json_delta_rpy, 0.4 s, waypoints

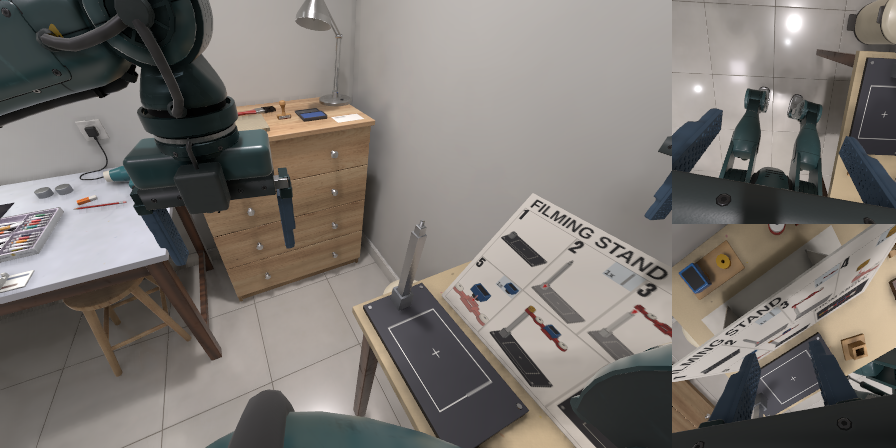R 262 -500 1127, -9 -4 -100, -98 17 8, 46. L 349 45 1126, 0 0 -100, 0 -100 0, 110. Base. Camera 112 -19 1337, 75 -17 -64, -22 -97 0

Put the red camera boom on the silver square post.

{"right": {"position": {"x": -63.3, "y": -80.6, "z": -19.1}, "rotation": {"roll": -4.3, "pitch": -0.2, "yaw": -15.9}}, "left": {"position": {"x": 0.0, "y": 0.0, "z": 0.1}}, "base": {"forward": 0.1, "left": 0.0, "turn_left": 0.0}}
